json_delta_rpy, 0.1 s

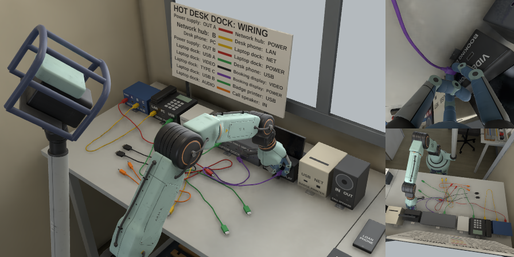R 635 -76 43, 32 -14 -94, 94 -5 33, 21, tips 0 29 102, 13 6 150, -11 6 149. Base. Camera -501 -759 1179, 59 56 -58, 65 -76 -7

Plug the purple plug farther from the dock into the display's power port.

{"arm": {"rotation": {"roll": 0.7, "pitch": 0.2, "yaw": 0.1}, "grip": 0.12}}
